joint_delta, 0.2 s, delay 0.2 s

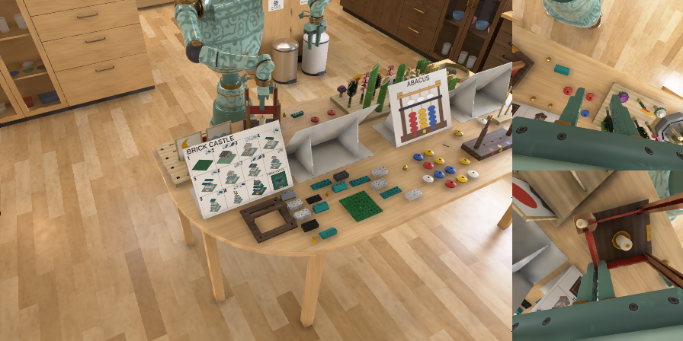R joints 78 28 -87 77 110 -104 26, 521 -170 224, -3 -4 -100, -83 56 0, 4. L joints 75 63 -71 123 125 -120 99, 376 278 330, 0 0 -100, 1 100 0, 40. Torso joints 429. Base. Camera 1681 -1052 1209, -59 42 -69, 60 80 -2

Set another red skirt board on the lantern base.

R433482489475370586478502 L500499500499500500499500 B500500500
